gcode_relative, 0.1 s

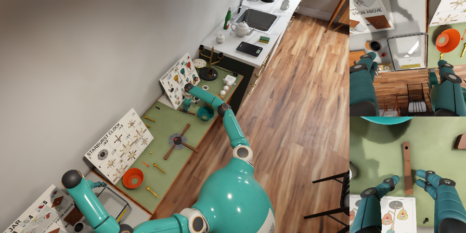R 660 -412 43, 0 1 -100, -29 96 1, 35, tips 0 -27 146, 12 26 147, -12 26 147. L 519 480 291, 0 0 -100, 0 -100 0, 126, tips 0 75 145, 12 -74 147, -12 -74 147. Base. Camera 34 411 1298, 41 -44 -80, -73 -68 0

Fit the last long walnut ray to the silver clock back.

T1 G91 G1 X-0.7 Y0.0 Z-3.5 A0.0 B0.0 C0.0 S33.0
T1 M100 (thumb) 0.0 3.0 0.0
T1 M100 (index) 0.0 -1.7 0.0
T1 M100 (middle) 0.0 -3.4 0.1
